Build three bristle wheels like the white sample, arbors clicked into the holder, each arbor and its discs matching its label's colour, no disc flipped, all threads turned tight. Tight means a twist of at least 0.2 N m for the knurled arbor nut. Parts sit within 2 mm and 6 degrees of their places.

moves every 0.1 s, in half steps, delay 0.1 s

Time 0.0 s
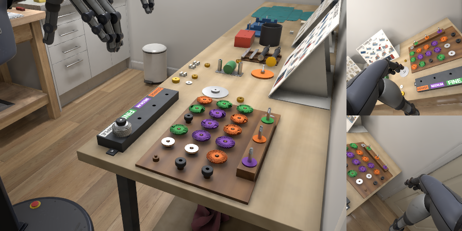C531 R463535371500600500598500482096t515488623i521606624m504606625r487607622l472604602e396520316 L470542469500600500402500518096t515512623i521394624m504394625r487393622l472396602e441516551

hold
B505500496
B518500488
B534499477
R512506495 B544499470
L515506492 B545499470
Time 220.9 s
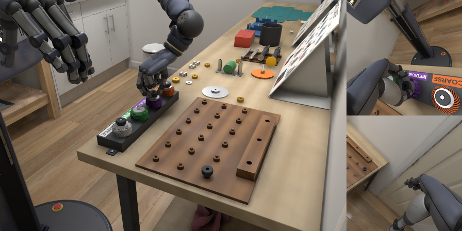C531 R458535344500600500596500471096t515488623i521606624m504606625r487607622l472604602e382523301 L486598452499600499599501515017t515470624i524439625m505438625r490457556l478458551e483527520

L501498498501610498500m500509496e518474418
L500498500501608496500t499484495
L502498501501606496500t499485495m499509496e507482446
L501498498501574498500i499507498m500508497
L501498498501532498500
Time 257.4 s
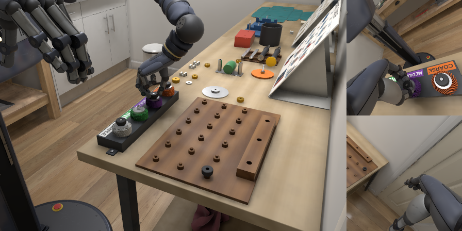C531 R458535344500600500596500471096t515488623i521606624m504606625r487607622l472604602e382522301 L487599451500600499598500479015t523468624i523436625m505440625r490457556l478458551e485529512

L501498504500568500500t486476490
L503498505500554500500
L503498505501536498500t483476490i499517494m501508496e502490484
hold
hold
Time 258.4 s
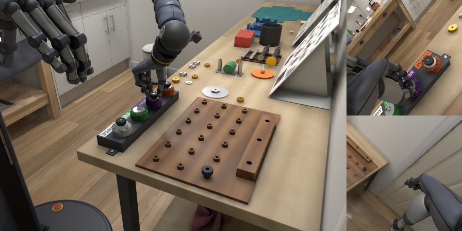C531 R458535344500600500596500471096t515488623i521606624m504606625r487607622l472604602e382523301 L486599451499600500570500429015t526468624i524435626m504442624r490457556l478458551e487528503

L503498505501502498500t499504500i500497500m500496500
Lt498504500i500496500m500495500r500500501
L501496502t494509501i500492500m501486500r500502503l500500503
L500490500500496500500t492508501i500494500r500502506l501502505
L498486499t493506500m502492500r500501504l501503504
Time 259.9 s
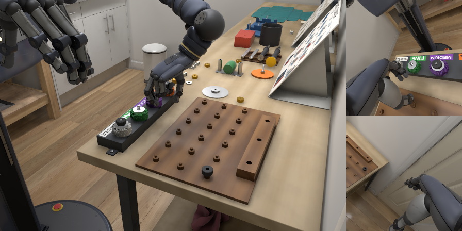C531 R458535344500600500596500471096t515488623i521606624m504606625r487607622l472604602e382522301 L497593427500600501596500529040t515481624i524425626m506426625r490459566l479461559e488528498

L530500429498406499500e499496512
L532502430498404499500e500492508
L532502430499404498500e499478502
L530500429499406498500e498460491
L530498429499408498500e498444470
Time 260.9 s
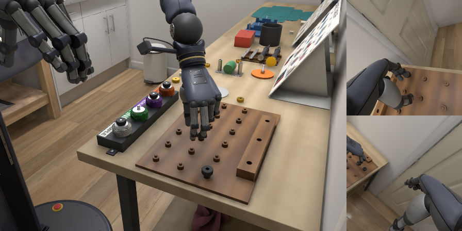C531 R458535344500600500596500471096t515488623i521606624m504606625r487607622l472604602e382522301 L512593393500600500469500595040t515481624i524425626m506426625r490459566l479461559e485507484

L511506474500462500500e454444402
L513506475501462498500e459464414
L514510473501458498500e474492437
L514518473500454500500e483510448
L514524473500450500500e487522449
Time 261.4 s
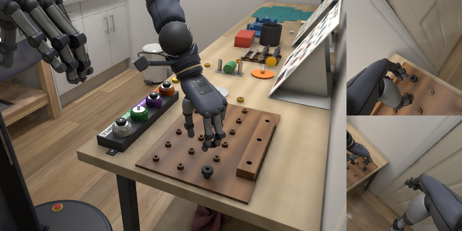C531 R458535344500600500596500471096t515488623i521606624m504606625r487607622l472604602e382522301 L515595385500600500436499577040t515481624i524425626m506426625r490459566l479461559e476496462

L514524471499448498500e492532454
L513530468499444498500e500550463
L512536470500440500500e504568464
L507528481500456500500e504556476
Le501522490
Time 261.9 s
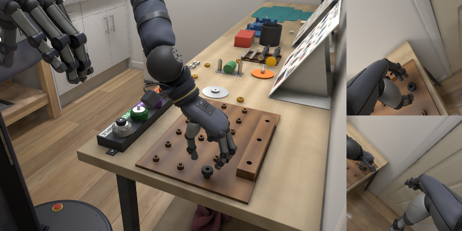C531 R458535344500600500596500471096t515488623i521606624m504606625r487607622l472604602e382522301 L518603377500600500407499538040t515481624i524425626m506426625r490459566l479461559e474508451

hold
hold
hold
hold
L502512501t500495500i500506500m500504501
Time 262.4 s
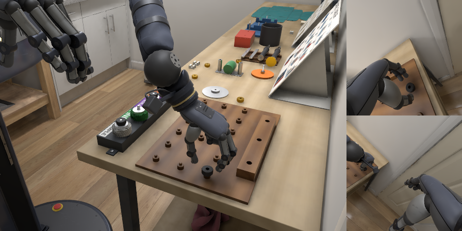C531 R458535344500600500596500471096t515488623i521606624m504606625r487607622l472604602e382522301 L519604377500600500406500534040t515481624i524425626m506426625r490459566l479461559e474511450

L504522501e508524502
L502524501t500495500i500507500m500505500e510528509
L501520502t500496500i500507500m500506500e509524507
L499514502t500496500i500507500m500506500e506516508
L500510500t500496500i500507500m500505500e507516506
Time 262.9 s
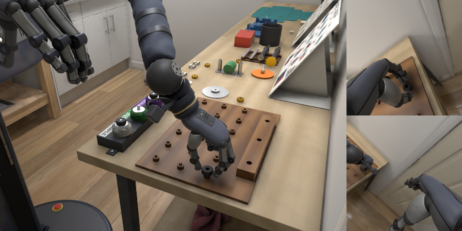C531 R458535344500600500596500471096t515488623i521606624m504606625r487607622l472604602e382523301 L519609377500600500406500534025t515474624i524435626m506433626r490459566l479461559e476516451

Lt500496500i500507500m500506500
Lt500501500i499502499m500506500
Lt500498499i499504498m500501499
L500500500t500492498i499504498m500501498r500500499l500500499
L500494500t501488497i499505499m500501498r500500497l501500497
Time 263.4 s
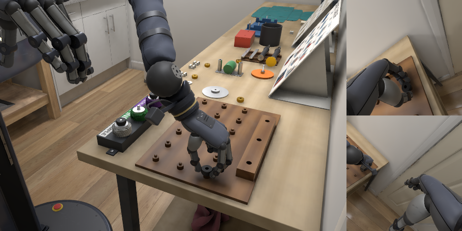C531 R458535344500600500596500471096t515488623i521606624m504606625r487607622l472604602e382522301 L519610377500600500406500535020t515474624i524440625m506438625r490459566l479461559e477518451

L500486500t501489498m500502499e504498507
L499478502t501491498m500503499r500500497l501499497e507496519
L499472502500498500500i499506498m500504499r500500497e508496517
L497454503500490500500i499507498l500500498e508490517
L493438509500480500500r500500497l500500498e509486527
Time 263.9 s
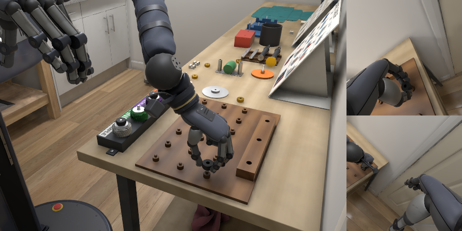C531 R458535344500600500596500471096t515488623i521606624m504606625r487607622l472604602e382522301 L519604377500600500406500533018t515472624i524440626m506437625r490460561l479460555e478517454

L474438532500472500500e515484542
L455450556500468500500t501491498r500499497l500499498e519486557
L444468574500466500500t501489497m500504498l500499498e517482559
L438488582499466502500t501488497i499507498m500505498r500499498l500499498e510478546
L435500584501466502500r500499498e507478541
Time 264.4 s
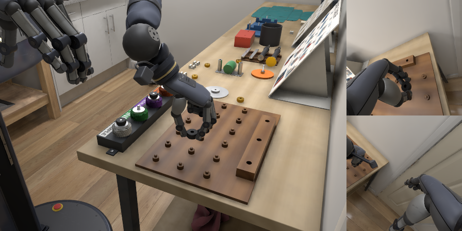C531 R458535344500600500596500471096t515488623i521606624m504606625r487607622l472604602e382523301 L509592390501600499400501506018t515472624i524440626m506438625r490459558l478459552e482513466

L433504583502466501500l500499499e511502542
L433502583502466501500r499499499e511508542
L433504585501466502500e507502535
L433502585501466502500e504496530
L433502585501464502500e503496528
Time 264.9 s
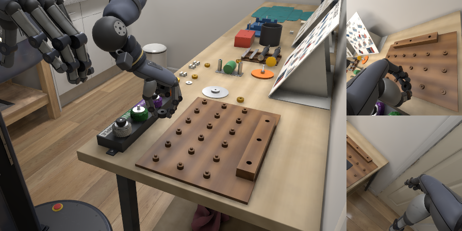C531 R458534344500600500596500471096t515488623i521606624m504606625r487607622l472604602e382522301 L492592412500600499403500476018t515472624i525440626m506438625r490458556l478458551e485511477

L433502583502466501500e500486523
L438504581502468501500e499486518
L454512560501474502500e501496513
L471520538501480502500
L485518517
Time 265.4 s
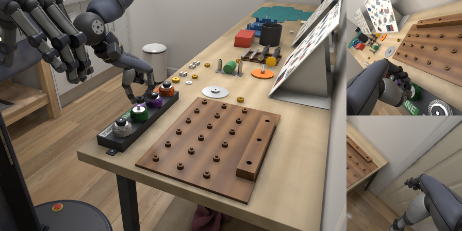C531 R458535344500600500596500471096t515488623i521606624m504606625r487607622l472604602e382522301 L478593431501600499413500450018t515472624i525440626m506438625r490458556l478458551e485509483

hold
hold
Lt502488497r500499500
L499500502
hold
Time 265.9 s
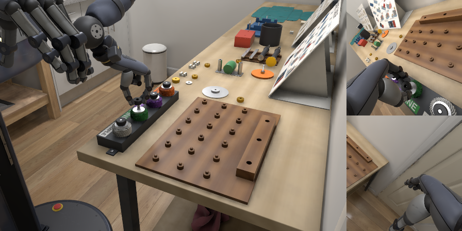C531 R458535344500600500596500471096t515488623i521606624m504606625r487607622l472604602e382522301 L477594432500600500415500448018t515472624i525440626m506438625r490457556l478458551e485510483

L499500502
L499500502
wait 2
L502502501t502487497i498508497
L502506499t502486496i498509497m500506498
L502510499
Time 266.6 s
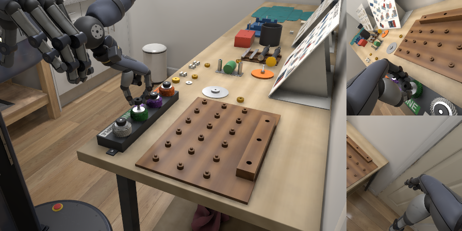C531 R458535344500600500596500471096t515488623i521606624m504606625r487607622l472604602e382522301 L477595433500600500415500448017t515472624i525440626m506438625r490457556l478458551e485510483

L501514498
L498512499
L498510499
L500506500500510500500
L500504500500528500500t502487497i498508497m500505498
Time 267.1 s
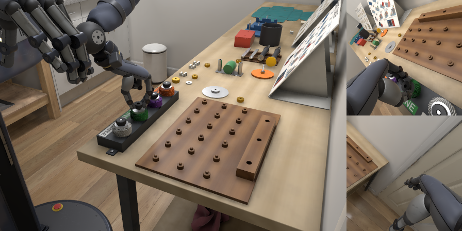C531 R458535344500600500596500471096t515488623i521606624m504606625r487607622l472604602e382522301 L477598432500600500414500448017t515471624i525440626m506438625r490457556l478458551e486512482

L500500500500560500500
L500500500500590500500e495470557
L498500499500604500500
L498500499499608502500
L496500499499608502500e487516629
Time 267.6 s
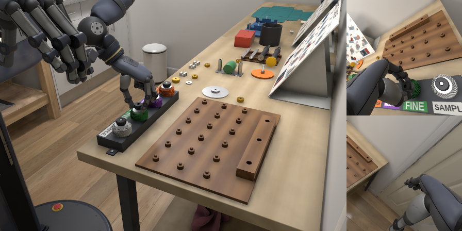C531 R458535344500600500596500471096t515488623i521606624m504606625r487607622l472604602e382522301 L477598432500600501401500516017t516472624i524440626m506438625r490457556l478458551e485507494

L498500501498608499500
L498500501498608499500
L498500501500602500500
L498500501500574500500
L498500501499542502500
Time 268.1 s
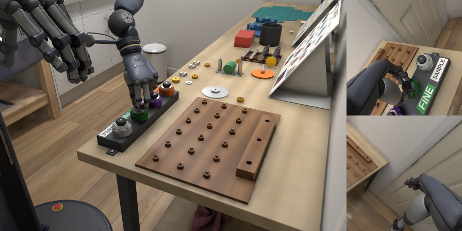C531 R458535344500600500596500471096t515488623i521606624m504606625r487607622l472604602e382522301 L477598433500600500456500590017t517471624i525439626m506438625r490457556l478458551e479505519

L499500502499526502500
L499500502500524500500t500488497
L498500501500524500500t499490497i498508498m500504498
L498500501500524500500t499489497m500505498e495476480
L499500502500522500500t500488497i498509498e497486489
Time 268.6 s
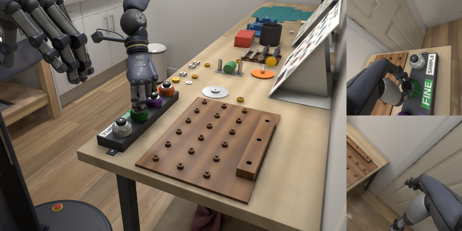C531 R458535344500600500596500471096t515488623i521606624m504606625r487607622l472604602e382522301 L476598433500600500481500598018t516471624i524439626m506437625r490457556l478458551e477497516

L499500502502522501500t501488497i498509497m500506498e500494494
L499500502502524501500t501489497e501500498
L501500502500524500500t501491497i499508497m500505498e502510507
L499500502500522500500
L499500502500522500500t501490497
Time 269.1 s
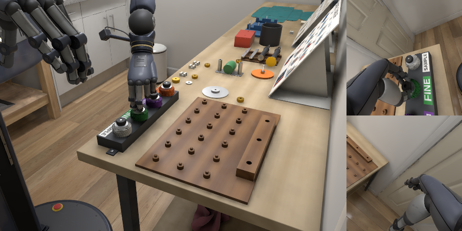C531 R458535344500600500596500471096t515488623i521606624m504606625r487607622l472604602e382522301 L477598433500600500501500600018t516471624i525439626m506437625r490457556l478458551e477496515

L499500502500522500500t501487496i498509497m499506497
L499500502500522500500t501483495i497510497m499508497
L499500502500522500500t501482495i497511497e503550526
L499498502500522500500t501481494i497512496m500509497
L499498502500522500500e503544518
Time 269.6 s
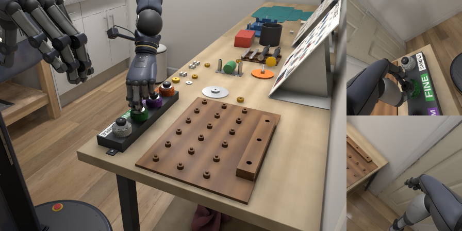C531 R458535344500600500596500471096t515488623i521606624m504606625r487607622l472604602e382522301 L476598433500600500521500598017t516471624i524440626m505438625r490457556l478458551e479509524

L499500502500522500500t501484495i498511496m500508497
L499500502500526500500t501486496i499510496m500506497e504540507
L499500502500552500500t500488497i499509497m501505498
L501500502500582500500t500489497
L501500502500600500500t501488497e527532439
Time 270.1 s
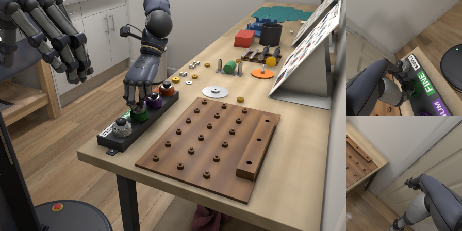C531 R458535344500600500596500471096t515488623i521606624m504606625r487607622l472604602e381522301 L476598433500600500553500585017t515471624i524440626m506437625r490457556l478458551e480521526

L501500502500606500500t501490498i498508498
L501498502500608500500t501491498i498507498m500505498e526512412
L501500502500608500500t501492498m500504498
L501498502501608498500t500493498i499506498e517500407
Re500498500 L502498501501608498500
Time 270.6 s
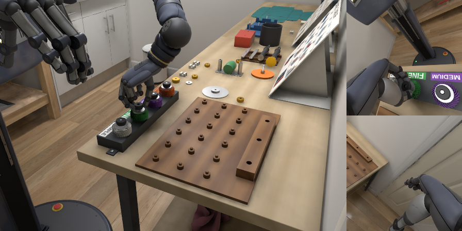C531 R458535344500600500596500471096t515488623i521606624m504606625r487607622l472604602e382523301 L477598433500600499600500503018t515471624i524439626m506437625r490457556l478458551e487528506

L502500501501608498500t501492498i499507498e506492412
L502498501502608501500t501490497m499505498
L502498501502608501500t501486496i498509497m499507498e497482435
L502498501500604500500t501484495i498510496
L502498501501572498500t501485496
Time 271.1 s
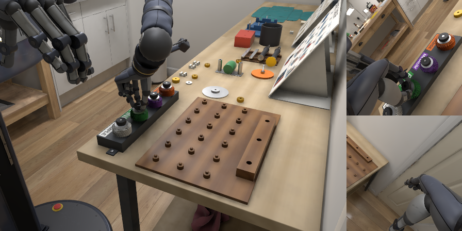C531 R458535344500600500596500471096t515488623i521606624m504606625r487607622l472604602e382523301 L477598433499600500557500418017t515471624i524440626m505438625r490457556l478458551e488526485

L500498500501530498500
Li498509497
hold
Lt501488497i498507498m500505498
L500498500500494500500t501495499i499503499m500502499
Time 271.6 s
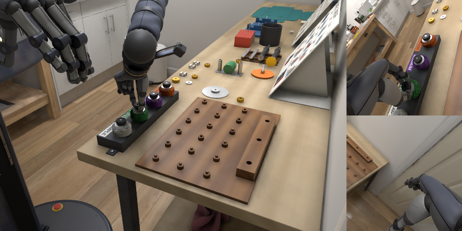C531 R458535344500600500596500471096t515488623i521606624m504606625r487607622l472604602e382523301 L477598433500600500537500407017t515471624i524440626m505438625r490457556l478458551e487525481

L498496499500486500500t500501500i500500499m500499500
L498498499500456500500t500502500i500499500m500498500e502500517
L498498499500418500500t500503500i500498500m500497500
L498498499500396500500t500504500i500496500m500496500e504512555
L498500499498392501500t500502500
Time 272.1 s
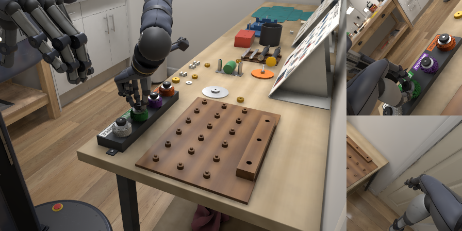C531 R458535344500600500596500471096t515488623i521606624m504606625r487607622l472604602e382523301 L477598433500600500572500431023t515474624i525437626m505434626r490457556l478458551e488525485

Re498500499 L499500502498392499500e499506579
L499500502500392500500t500499500i500496500r500501502l500501501
L499500502500390500500r500500503l500500503e488496590
L499500502498390499500i499498500m501500500r500500504l501502505
L499500502498392499500r500501504l500501503e474486594
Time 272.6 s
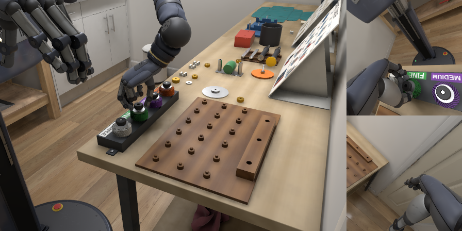C531 R458535344500600500596500471096t515488623i521606624m504606625r487607622l472604602e382523301 L477598433500600501597499525028t515475624i525432626m505432626r490457558l478459553e487527505

Re502500501 L499500502498392499500r500500504l501502504
L500500500500398500500r500500502l501501504
L498498499498408499500r500500502l501501503
L496502501498420499500
L498498499498438499500r500500501l500500501e486446506
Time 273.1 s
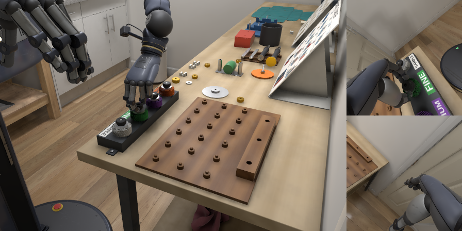C531 R458535344500600500596500471096t515488623i521606624m504606625r487607622l472604602e382523301 L477598433500600500539500592028t515475624i524432626m506432626r490458563l479461559e480520525

L501498498500452500500r500501501
L501500498500456500500
L498500499500458500500r500501501e496470493
L496500501501456502500r500501501e499524520
L499500502502446501500
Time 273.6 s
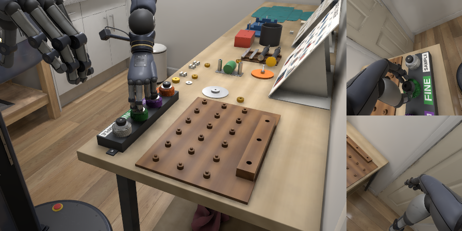C531 R458535344500600500596500471096t515488623i521606624m504606625r487607622l472604602e382523301 L476598433500600500496500600028t515475624i524432626m506432626r490459565l478461560e478507524

L503500503501434498500
L504500499499426498500r500500501
L503500497498412499500
L501498496498398499500e529550448
L501498498501390498500
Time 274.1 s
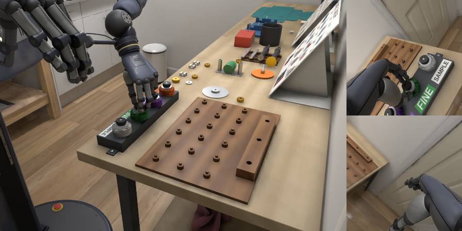C531 R458535344500600500596500471096t515488623i521606624m504606625r487607622l472604602e382523301 L477598433499600500434499575028t515475624i524432626m506432626r490460566l478461560e479523528

L501500498501390498500e541532389
L501500498500390500500
L500500500502390501500e524516384
L498502501504392501500e516480380
L498500499504398499500e505450391
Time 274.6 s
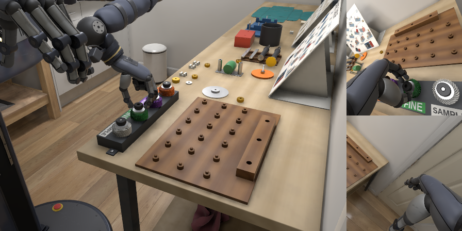C531 R458535344500600500596500471096t515488623i521606624m504606625r487607622l472604602e382523301 L477598433499600499401499484028t515475624i524432626m506432626r490460566l478461560e487532502

L498498499502434499500e500460432
hold
L501500502
hold
hold
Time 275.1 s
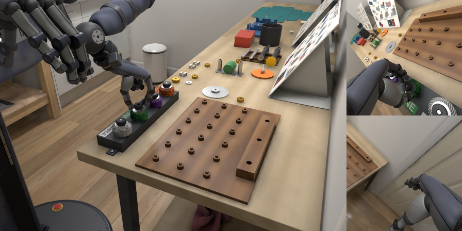C531 R458535344500600500596500471096t515488623i521606624m504606625r487607622l472604602e382523301 L477598433500600500415500448028t515475624i524432626m506432626r490460566l478461560e488525487

hold
L499500498
L499500498
hold
L500500500
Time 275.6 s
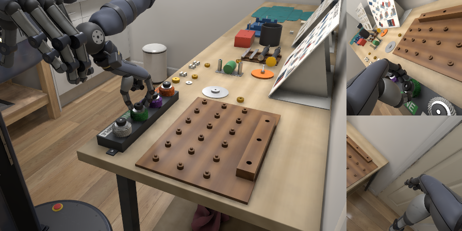C531 R458535344500600500596500471096t515488623i521606624m504606625r487607622l472604602e382523301 L477598432500600500415500448028t515475624i524432626m506432626r490460566l478461560e488525487

hold
hold
L500500500500504500500t500495500i500506500m500506500e500486500
L500500500500508500500e499478498
L500498500500514500500t500495500i500506500e497468497
L500500500500526500500t501494499i500503499m500503498
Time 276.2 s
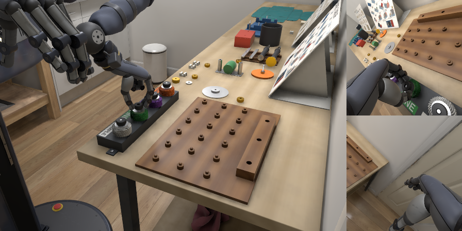C531 R458535344500600500596500471096t515488623i521606624m504606625r487607622l472604602e382523301 L477598432500600500413500450021t515472624i524436626m506436626r490460566l478461560e488523487

L500500500500558500500t502482495i499508497m499509496r500500497l501500498
L499500502500588500500t503472489i498513495m499514493
L499500502500604500500t502475491i498511496m500512495r500500497l501500497
L501498502500608500500t500481493i498508497m500510496r500500497
L502498501500608500500t500479492i498510496m500511495r500500497l501500497e475470607
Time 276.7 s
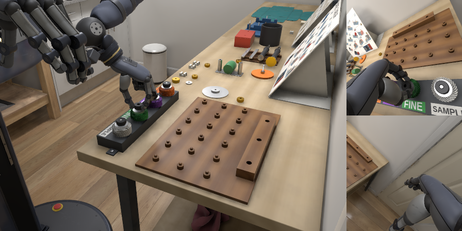C531 R458535344500600500596500471096t515488623i521606624m504606625r487607622l472604602e382523301 L477598432500600500400500508017t517469624i524438625m506437625r490460563l479461557e487516499

L502500501500606500500t500477491r500500497
L502498501499608502500t500476491m500512495r500500497l500500498e465462584
L502498501498602501500t500474490i498511496r500499497l500500498e467446545
L502498501498572499500t500473489i498512496m499513494l500499498
L502498499498540499500r500499498
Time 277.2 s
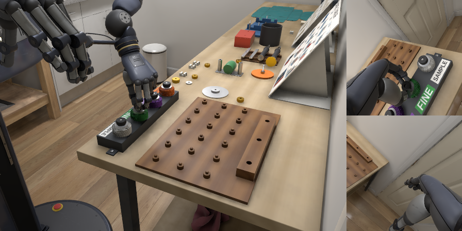C531 R458535345500600500596500471096t515488623i521606624m504606625r487607622l472604602e382523301 L476598433500600501451499587017t516470624i524438625m507437625r490460559l479461554e479506520

L502498499499524502500t500474490l500499499
L504498499499522502500
L504498499500522500500t499475491i498511497m500512495r499499499l500499499
L504498499500522500500t499476491i498510497
L502498499500520500500t498478492m500511496r500499499l500499499e497478482
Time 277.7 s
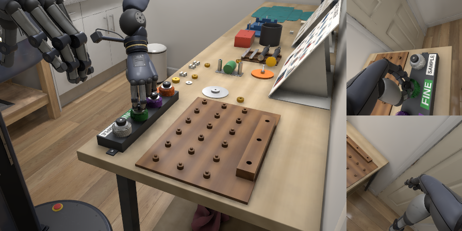C531 R458534344500600500596500471096t515488623i521606624m504606625r487607622l472604602e382523301 L476598433500600500479500598016t516469624i524438625m505437625r490459557l478459552e477498517

L502498499500520500500t498479493i498509497m501510496r500498499e498492493
L504498499500522500500t498481493i498508497e500498494
L504498499500522500500t498482494i499507497m500509496e502504501
L504498499500520500500t498483494m499508496
L503498497500522500500t498481493m499509496e506534522
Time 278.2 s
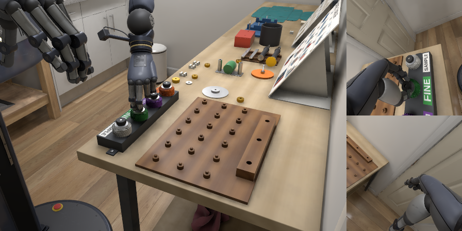C531 R458534344500600500596500471096t515488623i521606624m504606625r487607622l472604602e382523301 L476598433500600500499500600017t515470624i524438625m507437625r490457556l478458551e477495515

L503498497500522500500t499478492i498509497m500511495
L503498497499522502500t500473489i498511496m500513494
L503498497499522502500t500470488i498513496m500514494e506566537
L503498497500522500500t500469487m499515494
L503498497500522500500i497512496e503546518
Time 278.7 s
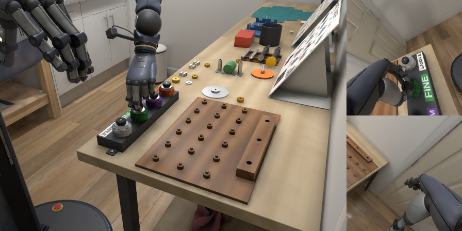C531 R458534345500600500596500471096t515488623i521606624m504606625r487607622l472604602e382523301 L476598433500600500519500598017t515470624i524439624m506437625r490457556l478458551e479508523

L503498497500522500500t500472488i497511496m499514494e505546514
L503498497499524502500t499476491i498508497m500511495
L503498497499546502500t498479492i498507497m500510495
L503498497500576500500t498480493i498507498m500509496
L503498497500596500500t498482494i498507498
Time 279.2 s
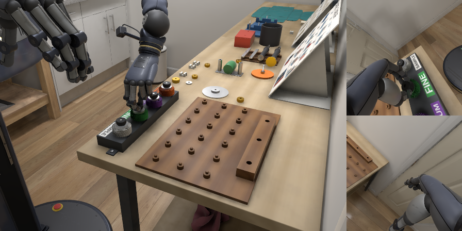C531 R458534345500600500596500471096t515488623i521606624m504606625r487607622l472604602e382522301 L476598433500600500545500589017t515470624i524439625m506437625r490457556l478458551e480519525

L503498497501604502500t498480493i499508497m500510496e530528421
L502498494501608502500i499509497m500511496
L500498494499610502500t498478492i498510497m500512495e524510405
Re500500500 L499496496500608500500t499475490i498511496m499513494
L499498496502608501500t499474490e511498406
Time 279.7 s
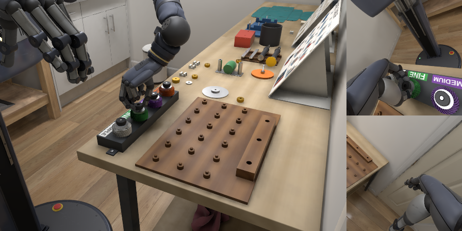C531 R458534344500600500596500471096t515488623i521606624m504606625r487607622l472604602e382522301 L477598433500600499599500516017t515470624i524438625m507436625r490457556l478458551e487527506

L499496496502608501500i498511496
L497496495502610501500m500514494e501486415
L495496495502610501500
L495496495502608501500e495482436
L495496496502580501500
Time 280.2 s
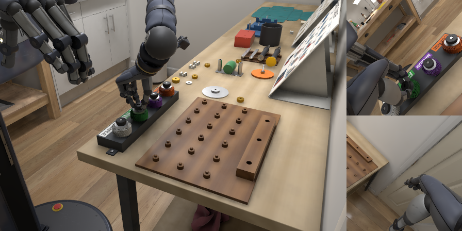C531 R458535344500600500596500471096t515488623i521606624m504606625r487607622l472604602e382523301 L477598433500600499568499426017t515469624i524439625m507436625r490457556l478458551e488526485

L495496496502538501500t499476491m499513495
hold
L496496499500502500500t499477491i498510497
Lt499478492i498509497
Lt499480492m500512495
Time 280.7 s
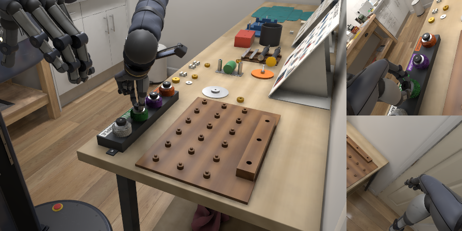C531 R458535344500600500596500471096t515488623i521606624m504606625r487607622l472604602e382523301 L477598433500600500537500407017t515469624i524439625m506436625r490457556l478458551e487524480

L494496498500496500500t499490497i499504499m500506498
L494498498500490500500t500501500i500500499m499500500
L496498499500462500500t500501500i500499500m499498500
L496498499500424500500t500502500i500497500m500497500e504512532
L498500499500398500500t500502500i500497500m500497500
